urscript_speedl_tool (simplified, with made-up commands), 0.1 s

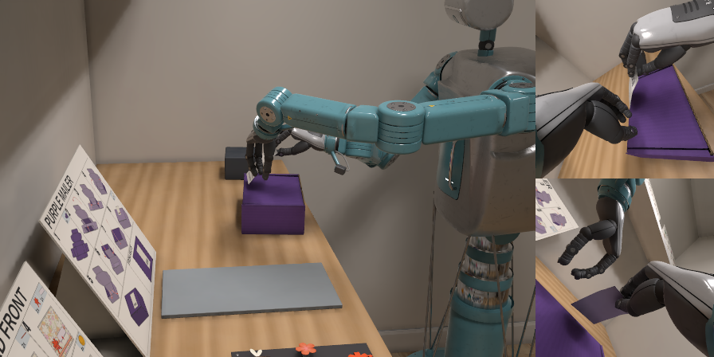R 24 448 1546, -79 55 25, -59 -81 -7, 0, tips 15 41 124, 20 51 125, 4 53 125. L -5 476 1450, 5 100 7, 49 3 -87, 18, tips 15 -30 125, 21 -63 125, 4 -64 125. Base. Camera 627, 1 32 95, 100 -2 0

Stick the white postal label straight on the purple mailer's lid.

right: speedl(in_tool([0.008, -0.096, 0.015, -0.01, 0.03, -0.02]), a=5)
right: rq_move(255)
right: set_thumb([0.000, 0.000, 0.000])
right: set_index([0.000, 0.000, 0.000])
right: set_middle([0.000, 0.000, 0.000])
left: speedl(in_tool([0.019, -0.019, 0.000, 0.00, 0.00, 0.00]), a=5)
left: rq_move(206)
left: set_thumb([0.000, 0.000, 0.000])
left: set_index([0.000, 0.000, 0.000])
left: set_middle([0.000, 0.000, 0.000])
set_base([0.000, 0.000, 0.00])
